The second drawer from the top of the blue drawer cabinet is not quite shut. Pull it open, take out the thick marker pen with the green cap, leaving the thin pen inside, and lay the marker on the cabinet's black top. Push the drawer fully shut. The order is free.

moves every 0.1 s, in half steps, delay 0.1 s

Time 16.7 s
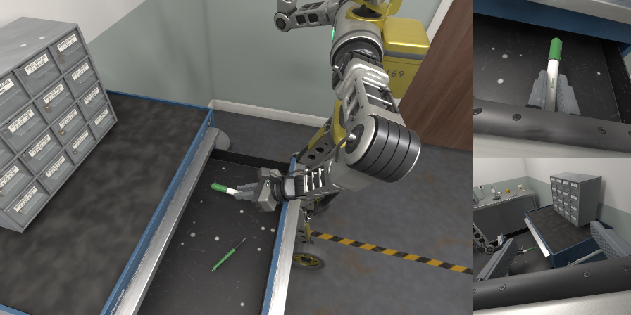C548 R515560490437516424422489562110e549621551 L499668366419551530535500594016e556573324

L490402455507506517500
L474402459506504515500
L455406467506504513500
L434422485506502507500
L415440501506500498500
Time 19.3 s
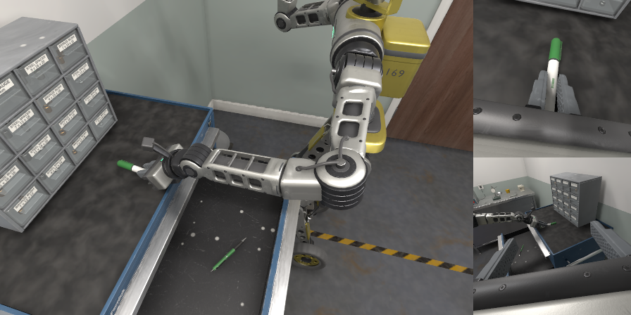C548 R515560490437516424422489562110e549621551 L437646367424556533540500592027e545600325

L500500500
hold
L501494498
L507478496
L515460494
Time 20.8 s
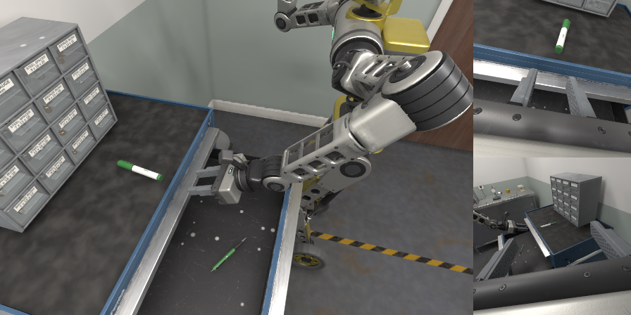C548 R515560490437516424422489562110e549621551 L478642351413544521524502597045e564557329

L594560486503486503500e484514494
L592564489503486503500
L592564489502488501500
L595560490504488499500
L599554489504488499500
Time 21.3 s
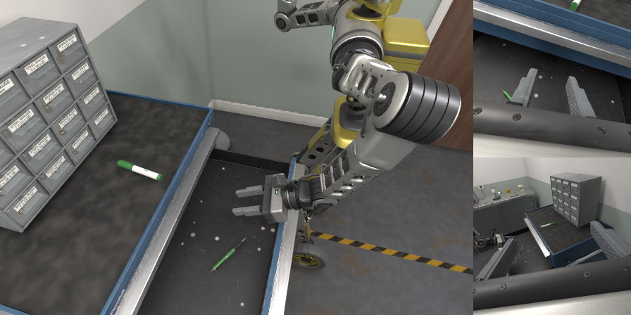C548 R515560490437516424422489562110e549621551 L504658348410542511511499599045e560565326

L601548491501490498500
L603544490498492494500
L605538489498494492500
L607536489500496492500
L605538489499496490500
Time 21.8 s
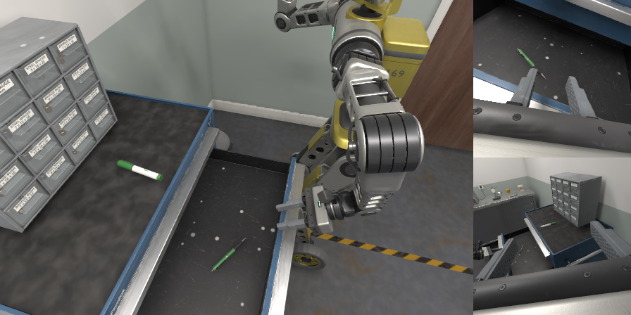C548 R515560490437516424422489562110e549621551 L532669344411546504504499600045e555579323

L595546490497496490500
L579554493498496492500
L546552495
L518540499
L504522501
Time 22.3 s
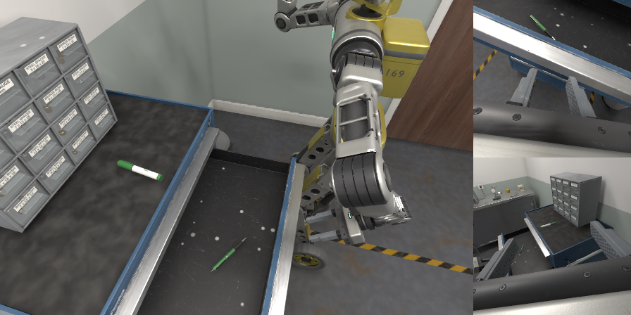C548 R515560490437516424422489562110e549621551 L549682343414551502502500600045e553600323

hold
hold
L498500501499500498460
L488506501499500498460
L478512504500500500463
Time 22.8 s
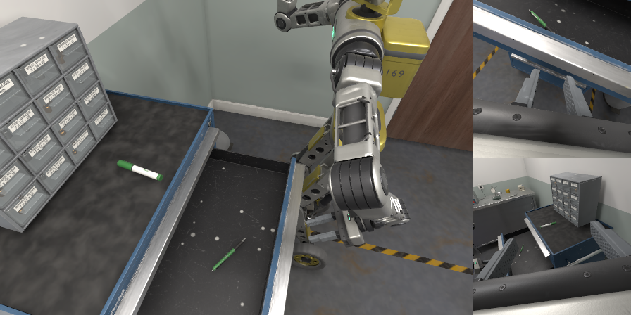C548 R515560490437516424422489562110e549621551 L549683343414551501502500600006e553600323

L471512508
L469510509
L469504509
L465500508
L449500512
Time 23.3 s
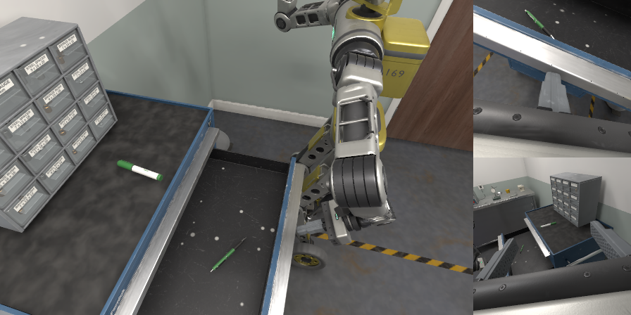C548 R515560490437516424422489562110e549621551 L541685345414552501502500600000e552598323

L434500516
L420500520
L411500523
L405500524
L405500524
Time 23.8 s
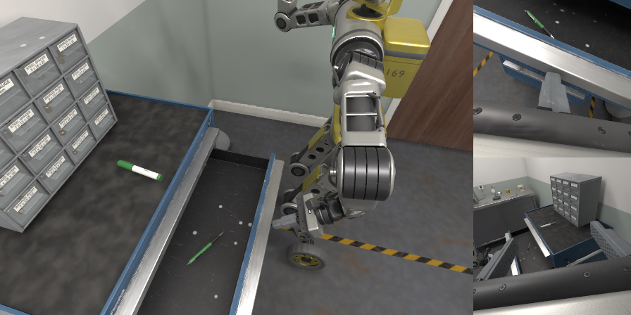C548 R515560490437516424422489562110e549621551 L521685350414551501502500600000e552592322

L407498524
L409498523
L407498524
L407498524
L407500524
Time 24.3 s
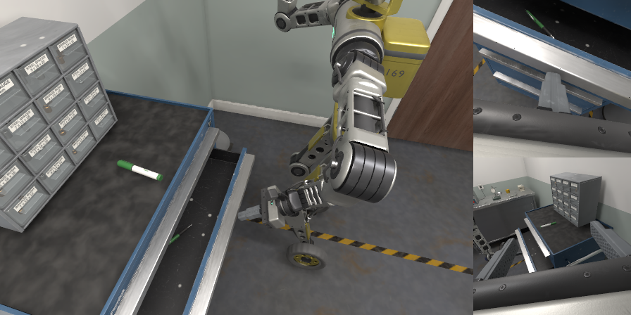C548 R515560490437516424422489562110e549621551 L496685357414552501502500600000e551593323

L411500523
L422500520
L438500515
L453500511
L465500508
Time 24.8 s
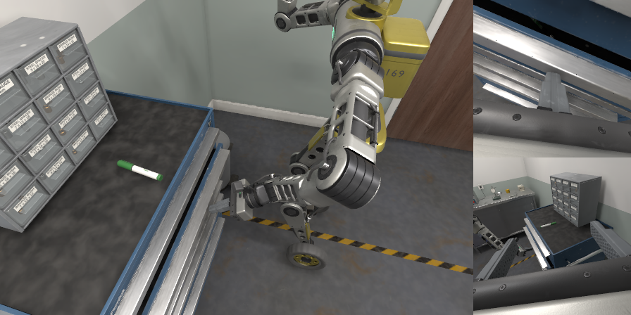C548 R515560490437516424422489562110e549621551 L477685362414551501502500600000e547599324

L472500506
L476500505
L481500505
L483500505
hold
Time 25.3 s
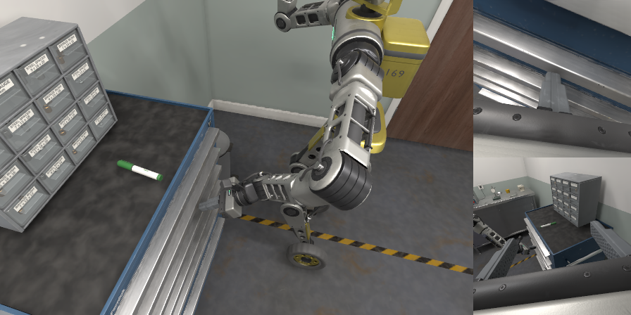C548 R515560490437516424422489562110e549621551 L471685364414551501502500600000e545601325

L496500501
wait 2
L524500495500500500540
L551496488500500500540
L571490480500500500533
L574480482
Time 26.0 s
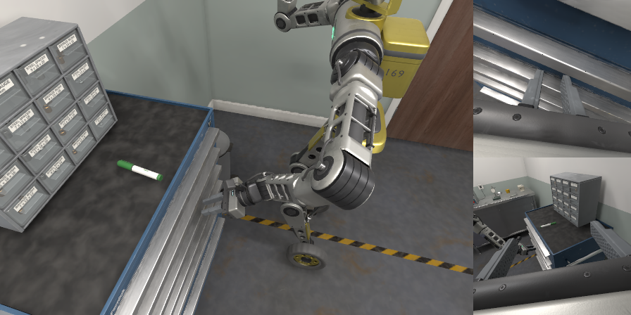C548 R515560490437516424422489562110e549621551 L478684362414551501502500600045e548597324

L570476483
L560474485
L544478488
L529484492
L515494496
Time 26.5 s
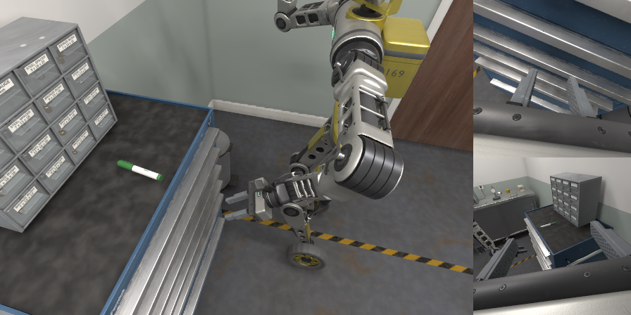C548 R515560490437516424422489562110e549621551 L493678358414551501502500600045e553587323

hold
hold
hold
hold
hold
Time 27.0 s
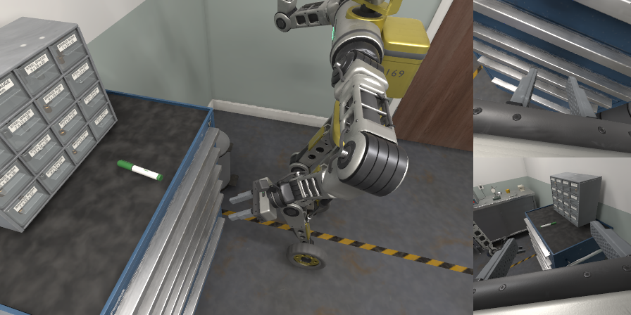C548 R515560490437516424422489562110e549621551 L495678357414551501502500600045e553587322

hold
hold
hold
hold
hold
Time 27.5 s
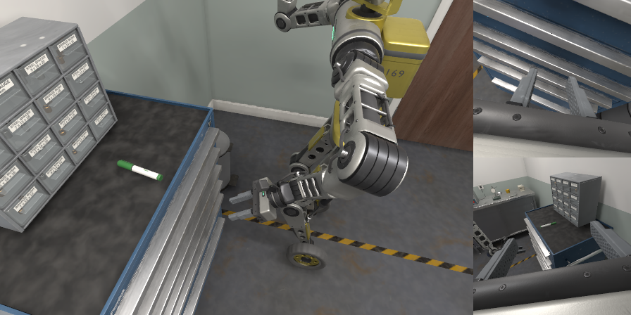C548 R515560490437516424422489562110e549621551 L495678357414551501502500600045e553587323

done
